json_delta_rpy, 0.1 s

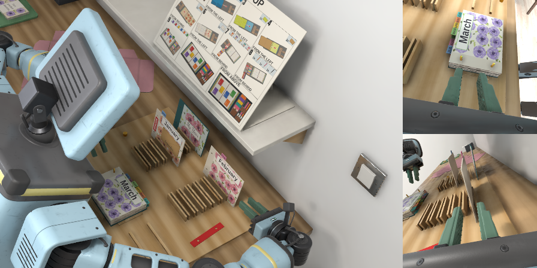R 627 -261 71, -3 99 -17, 99 0 -16, 24. L 342 119 90, 1 -73 -69, -100 -1 -1, 24. Base. Camera -156 -919 1380, 45 53 -72, 82 -56 10

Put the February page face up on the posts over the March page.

{}
